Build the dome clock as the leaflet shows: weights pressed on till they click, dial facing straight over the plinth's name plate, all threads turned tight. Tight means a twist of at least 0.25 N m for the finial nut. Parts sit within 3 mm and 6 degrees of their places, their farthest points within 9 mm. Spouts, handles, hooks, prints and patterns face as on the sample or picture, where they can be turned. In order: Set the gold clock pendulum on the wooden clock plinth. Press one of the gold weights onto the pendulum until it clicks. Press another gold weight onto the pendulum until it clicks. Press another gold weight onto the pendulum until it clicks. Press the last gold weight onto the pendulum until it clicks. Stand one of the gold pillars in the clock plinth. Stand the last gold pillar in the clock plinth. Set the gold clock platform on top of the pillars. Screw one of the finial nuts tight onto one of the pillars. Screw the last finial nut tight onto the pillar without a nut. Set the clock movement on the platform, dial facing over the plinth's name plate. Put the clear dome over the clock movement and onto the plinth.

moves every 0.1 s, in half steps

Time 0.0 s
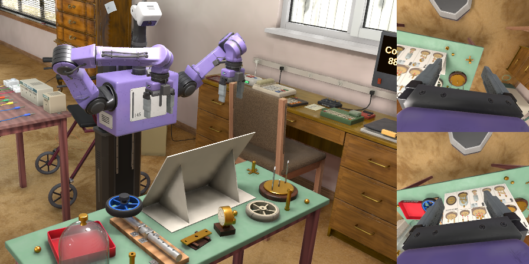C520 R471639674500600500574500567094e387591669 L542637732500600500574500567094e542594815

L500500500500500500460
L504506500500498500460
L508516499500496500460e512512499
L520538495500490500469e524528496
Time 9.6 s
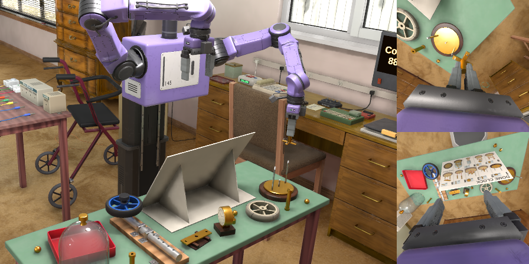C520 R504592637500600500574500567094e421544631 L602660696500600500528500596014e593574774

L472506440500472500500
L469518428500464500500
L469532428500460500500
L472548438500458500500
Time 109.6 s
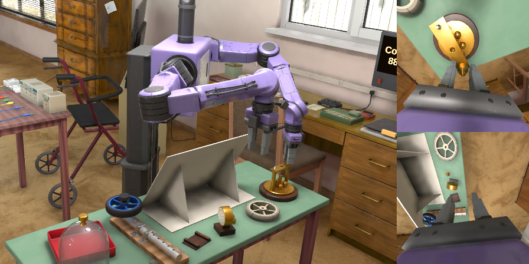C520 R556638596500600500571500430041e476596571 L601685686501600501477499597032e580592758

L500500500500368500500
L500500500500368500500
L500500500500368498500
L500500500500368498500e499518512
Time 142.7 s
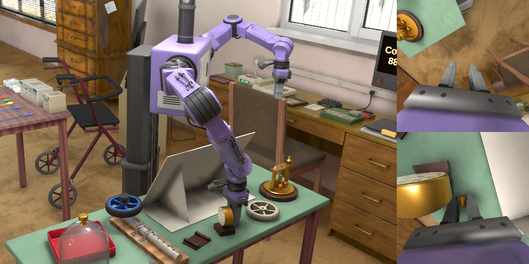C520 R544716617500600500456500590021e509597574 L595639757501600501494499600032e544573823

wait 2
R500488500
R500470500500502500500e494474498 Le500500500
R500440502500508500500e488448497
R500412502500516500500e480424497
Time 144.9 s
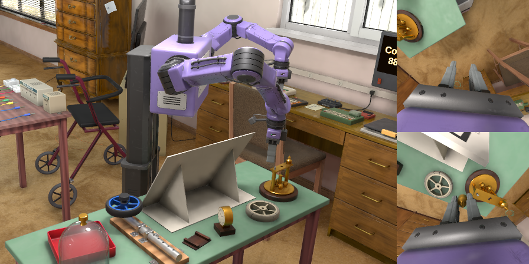C520 R580674663499600499524501597021e543572605 L595639757501600501494499600032e544573823

R542534555502518498500
R522536530502512498500
R509526509
R502514500
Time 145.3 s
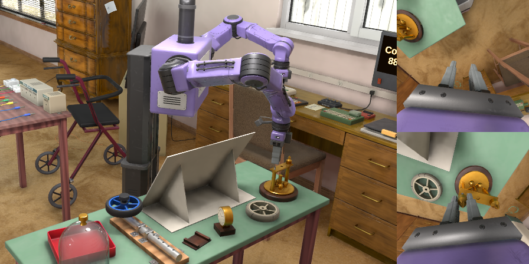C520 R586679671500600500533500595021e549577612 L595639757501600501494499600032e544573823

hold
hold
hold
R500508500
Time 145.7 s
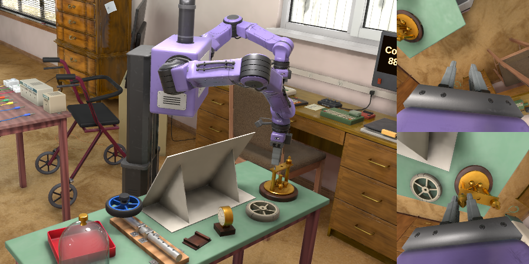C520 R586680670500600500533500595021e549577611 L595639757501600501494499600032e544573823

R500516500
R500522500498500500500
R500522500
R500520500
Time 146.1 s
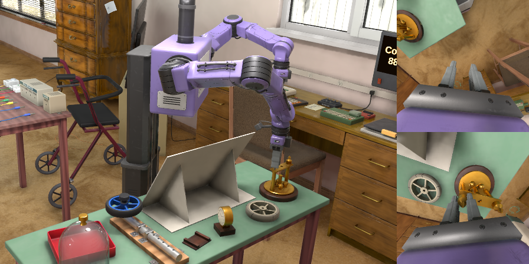C520 R586683670500600499533501594021e550579613 L595639757501600501494499600032e544573823

R500518500500508500500
R500512500500546500500
R500506500500588498500
R500504500500620498500
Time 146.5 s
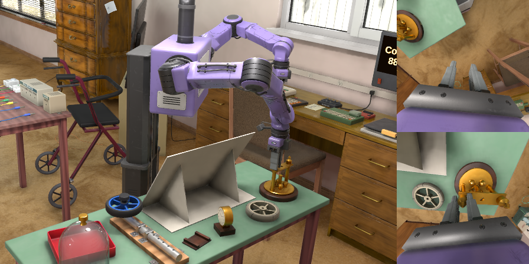C520 R586685670500600499560500580021e550581613 L595639757501600501494499600032e544573823

R500504502500634498500 L502500502
R500504502500640498500
R502504502500640498500
R502504502500640496500
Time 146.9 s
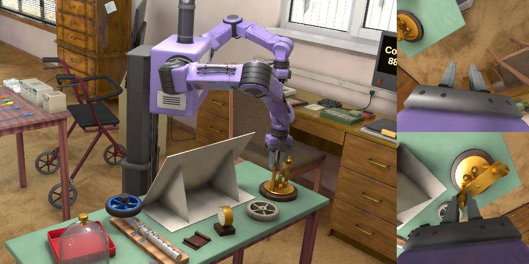C520 R585685670500600500599500513021e550583611 L595639757501600501494499600032e544573823

R502504502498640496500
R502504502498640496500
R504502502498640496500
R504502502498640496500
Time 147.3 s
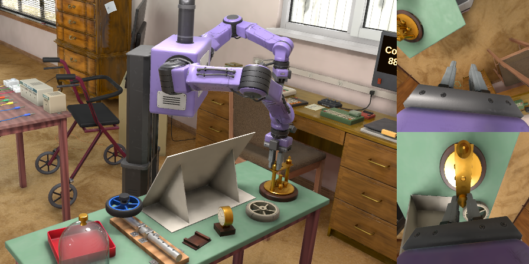C520 R585685670499600499577500436021e550585610 L595639757501600501494499600032e544573823

R504502502498640496500e500508498
R504502502498640496500
R504502500498640496500
R504502500496640496500
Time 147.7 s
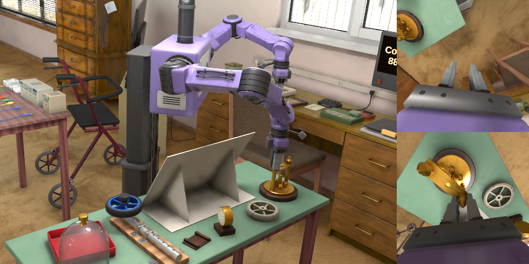C520 R585685670499600500507500400021e549587608 L595639757501600501494499600032e544573823

R504502500496640496500
R504502498496640496500
R504502498496642498500
R504502498496642498500
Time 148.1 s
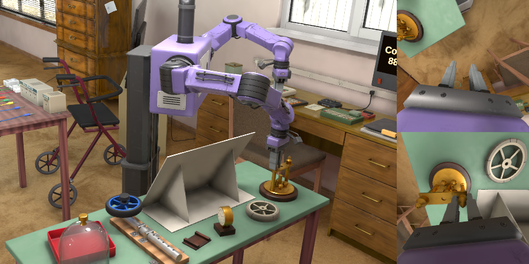C520 R585685671500600500432499427021e549590607 L595639757501600501494499600032e544573823

R504502498496640498500 L500500498
R504502498496640498500
R502502498498640500500
R502502498498642500500
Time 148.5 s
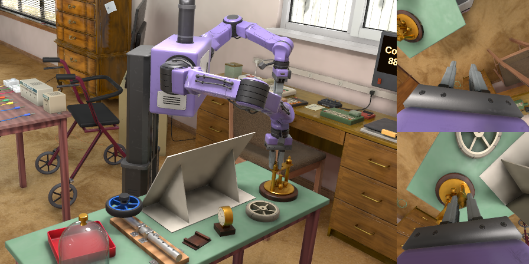C520 R585685671500600499400500500021e548594605 L595639757501600501494499600032e544573823

R502502498498634500500
R502502498498596500500
R500502498498552500511
R500502498498520500500
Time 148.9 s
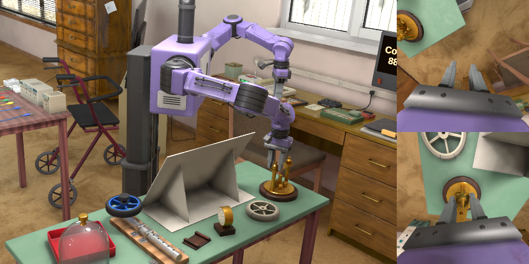C520 R586685670499600499413500550032e547598604 L595639757501600501494499600032e544573823

R500500498500500500500
R500500500500460500500
R500500500500416500500
R500500500500384502500
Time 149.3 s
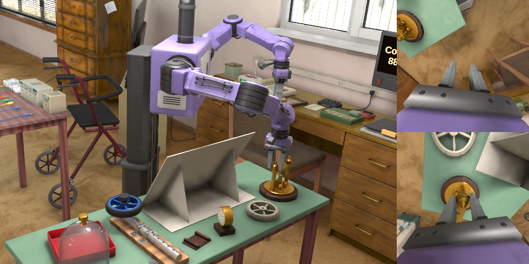C520 R586686670500600499403500524032e547597604 L595639757501600501494499600032e544573823

R500500500500370502500
R500498500500366502500
R500500500500366502500 L500500502
R500500500500366500500
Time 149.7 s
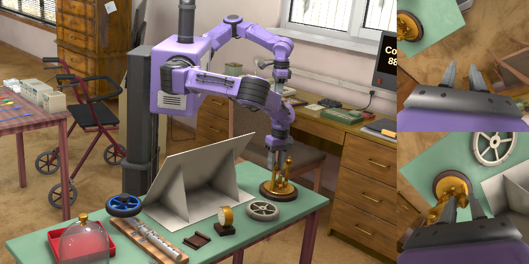C520 R586686670499600498414499449032e548593606 L595639757501600501494499600032e544573823

R500500500500366500500
R500500500500366502500 L500500498
R500498500500366502500
R500500498500366502500
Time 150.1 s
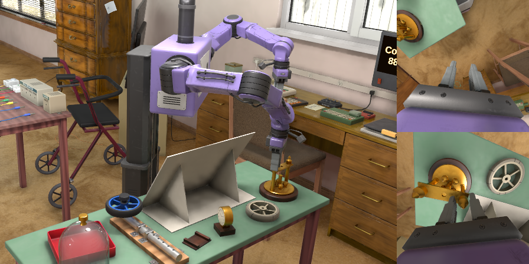C520 R586685670500600498475498403032e549589608 L595639757501600501494499600032e544573823

R500500500500366502500 L500500500
R500500500500366502500
R500498500500366502500
R500500498500366502500
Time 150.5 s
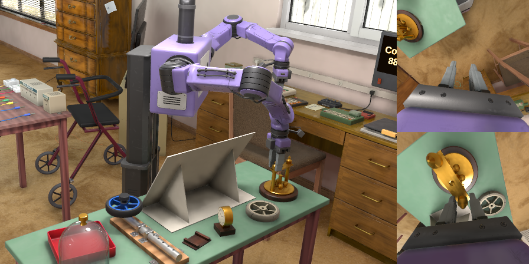C520 R586686670500600498551498414032e550586610 L595639757501600501494499600032e544573823

R500500500502366502500
R500500500502366502500
R500500500500364502500
R500498500500364500500
